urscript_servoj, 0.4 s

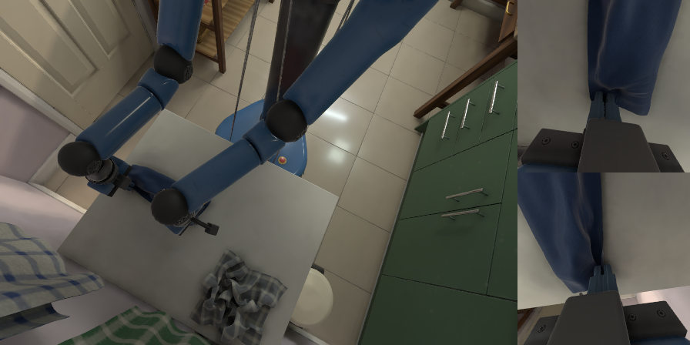R joints 3 28 73 0 -101 -93, 601 -242 797, 0 0 -100, 100 0 0, 4. L joints -25 38 55 0 -94 -76, 600 -20 795, 0 1 -100, -98 18 0, 6. Torso joints 635. Base. Camera 605 140 1521, -30 -6 -95, -45 89 8
servoj([0.0509, 0.4851, 1.2803, -0.0011, -1.7615, -1.6238]) # right
rq_move(245) # right
servoj([-0.4278, 0.6647, 0.9667, -0.0061, -1.6338, -1.3268]) # left
rq_move(238) # left
set_torso([0.635])
set_base([0.000, 0.000, 0.0000])

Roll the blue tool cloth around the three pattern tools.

servoj([0.0510, 0.4875, 1.2771, -0.0012, -1.7609, -1.6239]) # right
rq_move(255) # right
servoj([-0.4267, 0.6586, 0.9721, -0.0060, -1.6330, -1.3278]) # left
rq_move(255) # left
